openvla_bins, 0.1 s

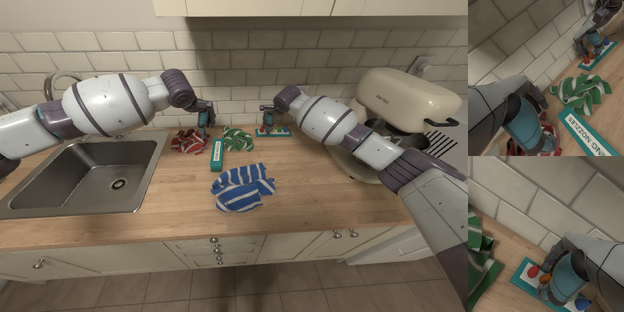R 185 -155 867, 0 71 71, -5 -71 71, 33, tips 22 31 153, 29 84 155, 6 84 155. L -119 -119 698, 0 70 71, -26 69 -68, 60, tips 21 -18 154, 30 -98 154, 6 -98 155. Base. Head -5 45. Camera 1448, 0 -71 -71

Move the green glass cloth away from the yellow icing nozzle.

128 124 124 128 128 128 70 128 128 128 128 128 128 128 128 128 128 128 128 128 128 128 128 128 128 128 128 128 128 128 128 128 128 128 128 128 128
